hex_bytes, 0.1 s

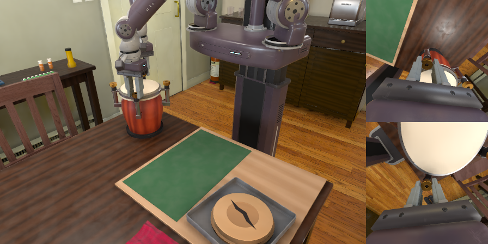R -181 384 1063, 0 100 0, -89 0 -46, 27. L -180 384 853, 0 100 0, -92 0 39, 28. Base. Camera 597, -1 51 86, 100 3 0

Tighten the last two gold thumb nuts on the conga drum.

7FF7FF8007F3818848FFF80580080C7F17F084DFFF800800800
